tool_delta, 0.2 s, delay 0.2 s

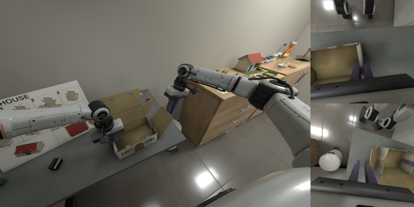R 81 441 439, -24 96 -13, -84 -28 -47, 19. L -208 519 273, -1 100 0, -87 -1 -49, 9. Base. Camera 540, 0 64 77, 100 0 0

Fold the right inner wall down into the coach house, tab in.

R499557475527501500543 L500500507500501500498 B500500500
